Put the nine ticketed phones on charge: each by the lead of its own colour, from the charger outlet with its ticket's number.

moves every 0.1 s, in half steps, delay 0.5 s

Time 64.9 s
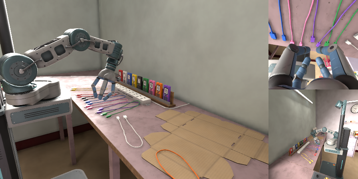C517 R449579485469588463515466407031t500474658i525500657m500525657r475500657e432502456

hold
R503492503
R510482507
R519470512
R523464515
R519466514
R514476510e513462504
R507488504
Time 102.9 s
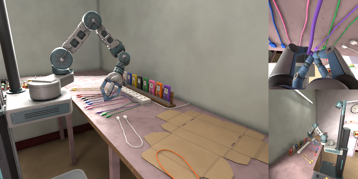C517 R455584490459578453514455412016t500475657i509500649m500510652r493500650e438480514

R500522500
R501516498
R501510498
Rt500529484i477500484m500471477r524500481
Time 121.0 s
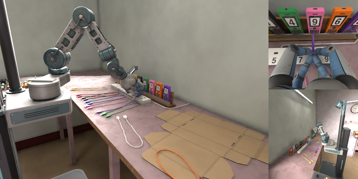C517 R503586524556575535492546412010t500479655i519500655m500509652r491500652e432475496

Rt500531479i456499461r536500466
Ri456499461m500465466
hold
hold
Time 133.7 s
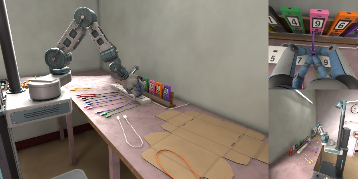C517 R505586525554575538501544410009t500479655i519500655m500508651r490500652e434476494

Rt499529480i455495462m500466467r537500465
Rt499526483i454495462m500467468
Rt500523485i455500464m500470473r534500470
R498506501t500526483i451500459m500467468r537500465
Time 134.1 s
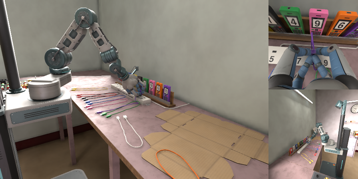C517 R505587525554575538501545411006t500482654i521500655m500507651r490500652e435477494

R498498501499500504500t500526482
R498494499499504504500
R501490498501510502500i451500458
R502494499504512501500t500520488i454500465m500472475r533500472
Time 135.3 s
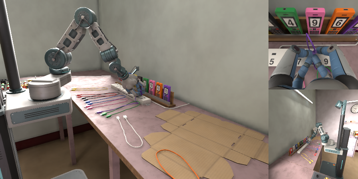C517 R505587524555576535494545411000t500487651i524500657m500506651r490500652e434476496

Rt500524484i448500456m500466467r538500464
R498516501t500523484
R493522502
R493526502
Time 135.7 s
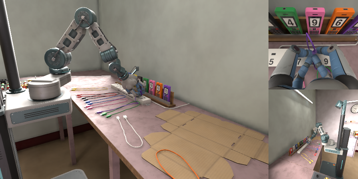C517 R505587524556575535494545411001t500487651i524500657m500506651r490500652e434476496

R495524503
R496524505
hold
hold
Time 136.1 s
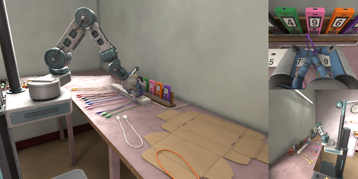C517 R505587524556575535494546411000t500488650i524500657m500505650r490500652e434476496

R497524503e506514502
R495524503
hold
hold
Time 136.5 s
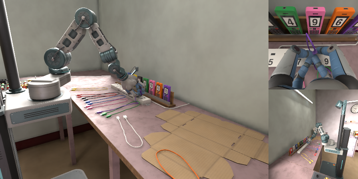C517 R505588524557575535494546411000t500489650i524500657m500505650r490500652e435477496

R495526503
hold
R496526505500500506500
R498526506
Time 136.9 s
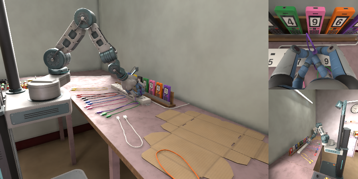C517 R505588524557575535494546411000t500489649i524500657m500505650r490500652e434477496

R496528505
hold
hold
hold
R496528507
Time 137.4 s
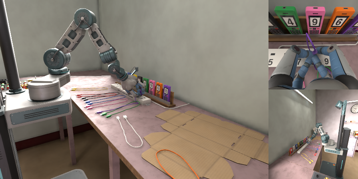C517 R505588524557574535494546411000t500490649i524500657m500505649r490500652e434477496

hold
R493528504
hold
R491528502
hold
R494528500
R496528501
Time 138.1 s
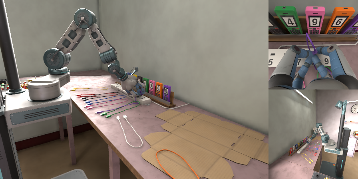C517 R505588524557574535494546411000t500490649i524500657m500505649r490500652e434478496

R498528501
R499528504
R501528504
hold
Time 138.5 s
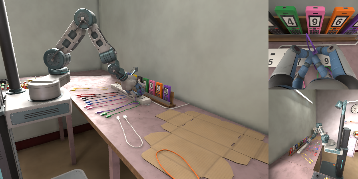C517 R505588524558574535494546412000t500490649i524500657m500505649r490500652e434478496

hold
R496528505
R496530505
hold
hold
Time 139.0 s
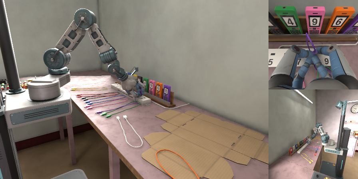C517 R505588524557574535494546412000t500490649i524500657m500505649r490500652e434478496

R496526505498512508500
R496524507498526508500
R495520509498534506500
R495514509501538504500
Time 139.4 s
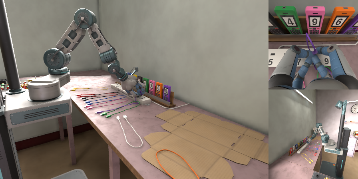C517 R505588524557574535494546412000t500490649i524500657m500505649r490500652e434478496

R497510510501540504500
R497506510499536504500
R498504506498516501500
R499504502499498502500
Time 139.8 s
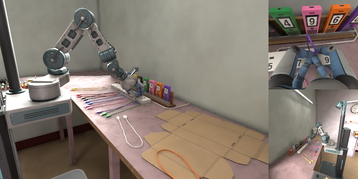C517 R505588525560575528483546413000t500490649i524500658m500505649r490500652e432477499

R500504500499504502500
R499504504500518500500
R498504506500526500500
R500504506500522500500
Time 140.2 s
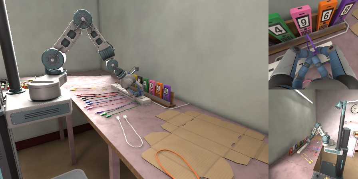C517 R505588525564576512461546420000t500490649i524500658m500505649r490500652e427477508

R499508504500506500500
R498512501498488499500
R495518503499486502500
R493526504
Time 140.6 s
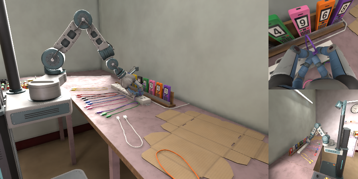C517 R504588526565576508456546423000t500490649i524500658m500505649r490500652e426477510

R491526503
R491526502
R490526499
hold
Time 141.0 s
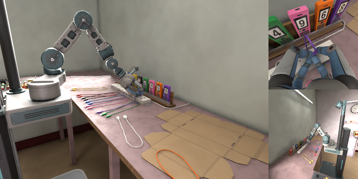C517 R505588526566575507455546423000t500490649i524500658m500504649r490500652e425478512

R492526498
R494526498
R496526499498500506500
R498526499
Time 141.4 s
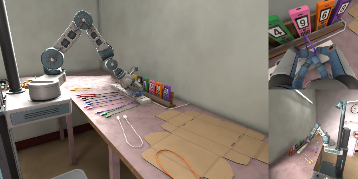C517 R504588526566574508457547423000t500490649i524500658m500504649r490500652e426478512

hold
R499526502
R499526504
R500526506
R498526506
R497526503
hold
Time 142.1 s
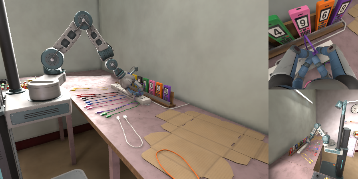C517 R504588526566575508457547423000t500490649i524500658m500504649r490500652e426478512

R495528503
hold
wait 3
R496530501
hold
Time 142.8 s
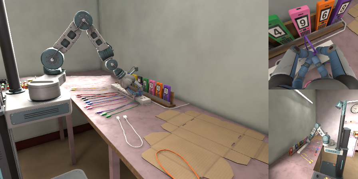C517 R504588526566574508457547423000t500490649i524500658m500504649r490500652e426478512

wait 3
R496522501
R498512499
R499504498
R501496496
R501496498
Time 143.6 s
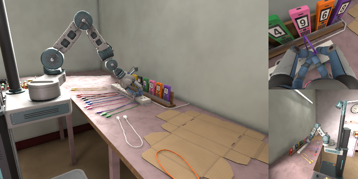C517 R504588526567574508457547423000t500490649i524500658m500504649r490500652e426478512

R501498498
Rt500516490i453500462m500473476r534500470
Rt500512494i458500470m500478483r529500478
Rt500511494i459500471m500479484r528500479
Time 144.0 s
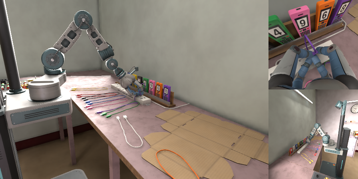C517 R504588526565575508456546423000t500490649i524500658m500504649r490500652e425478511

hold
hold
R500492500500496500500
R499484498500492500500
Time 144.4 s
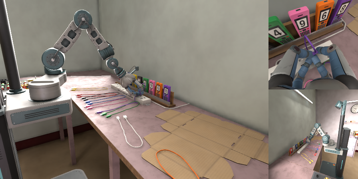C517 R505587526565576508456545423000t500490649i524500658m500504649r490500653e425477511

R499492496
R501504498
R502514501500498500500
R500516500
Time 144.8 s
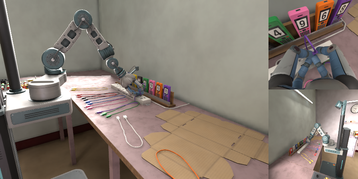C517 R505587526565576508456545423000t500489650i524500658m500504649r489500653e425477511

R496520501
R494520505
R494520505t500513493i457500469m500477482r530500476
Rt500517490i453500463m500473477r534500471
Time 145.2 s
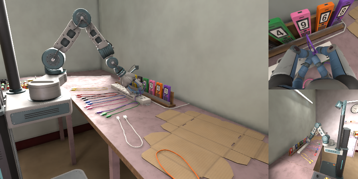C517 R504586525564576510459545421000t500489650i524500658m500504649r489500653e425476509

R496520505t500519487i449500457m500470472r537500466
R498520506t500521486i448500454m500468469r539500463
R496520505
hold
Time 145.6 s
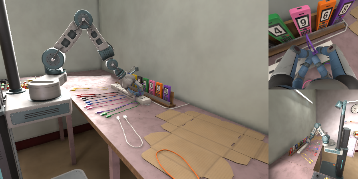C517 R504588526565575511460546421000t500489650i524500658m500504649r490500653e427477510

R495520503
hold
hold
hold
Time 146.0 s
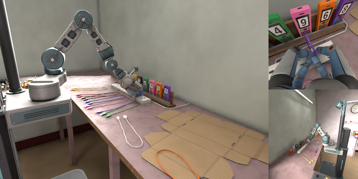C517 R504588526566575511460546421000t500490649i524500658m500504649r490500652e427478510

hold
R495524503
R495528503
hold
hold
R495528503
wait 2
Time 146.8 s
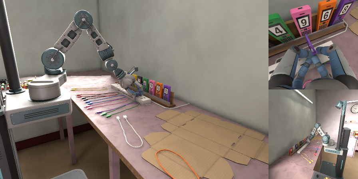C517 R504588526566574511460547421000t500490649i524500658m500504649r490500652e427478510

R498520501
R498510499
R499502498
R501494498
R501494498
Rt500519487i450500457m500471473r537500466
Rt500515491i455500466m500476480r532500474
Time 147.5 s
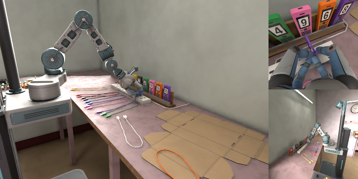C517 R504588526566575511460547421000t500490649i524500658m500504649r490500652e427478510

Rt500512494i459500472m500480485r528500479
Ri459500471
hold
R500496500
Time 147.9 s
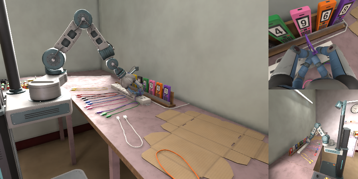C517 R504587526564576511459545421000t500490650i524500658m500504649r490500653e426477509

R500490500
R499480498
R497472497
R488466492499500502500
